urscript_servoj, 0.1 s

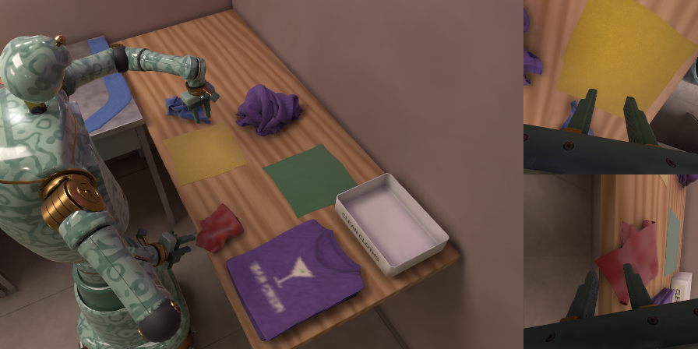R joints 39 63 -112 133 -24 -75 29, 279 -189 828, 74 30 -60, 55 24 80, 34. L joints 74 38 -71 95 113 -119 14, 500 198 964, 0 0 -100, -98 -19 0, 37. Torso joints 357. Base. Camera 207 -928 1984, 27 59 -77, 89 -45 -3
servoj([0.6762, 1.0913, -1.9589, 2.3272, -0.4253, -1.3057, 0.5108]) # right
rq_move(176) # right
servoj([1.2971, 0.6620, -1.2413, 1.6615, 1.9788, -2.0713, 0.2507]) # left
rq_move(169) # left
set_torso([0.357])
set_base([0.000, 0.000, 0.0000])

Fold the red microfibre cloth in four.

servoj([0.5634, 1.0577, -1.9700, 2.1804, -0.7308, -1.3415, 0.7147]) # right
set_base([0.000, 0.000, -0.0002])
